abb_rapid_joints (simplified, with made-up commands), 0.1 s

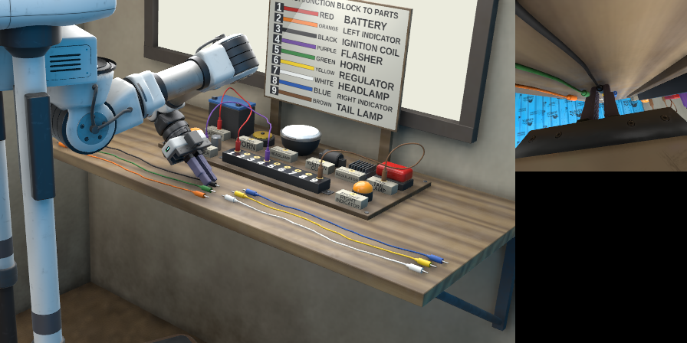R joints -5 105 -120 103 92 -108 -8, 621 210 15, 27 -72 -64, 94 35 0, 10. Torso joints 628. Base. Camera -218 -1372 727, 49 80 -36, 86 -51 5
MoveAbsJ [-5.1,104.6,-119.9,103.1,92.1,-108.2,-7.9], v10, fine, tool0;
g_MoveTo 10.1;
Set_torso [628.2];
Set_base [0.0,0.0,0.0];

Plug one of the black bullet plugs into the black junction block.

MoveAbsJ [-4.4,106.2,-119.3,103.1,94.1,-107.3,-8.0], v80, fine, tool0;
g_MoveTo 0.1;
Set_torso [627.3];
Set_base [0.1,0.0,0.0];
